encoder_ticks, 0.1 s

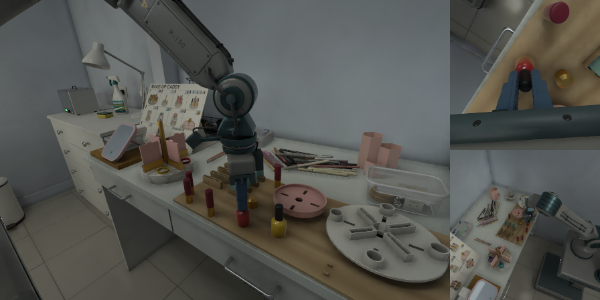R joints -19 52 -47 114 59 42 -15, 500 -139 69, 0 -1 -100, 78 63 0, 16. Torso joints 512. Base. Camera 177 -368 349, 72 59 -37, 61 -79 -7
1832,2636,1512,3346,2716,2524,1883,16,512,0,0,2048

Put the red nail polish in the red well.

1832,2634,1509,3346,2713,2527,1885,0,512,0,0,2048
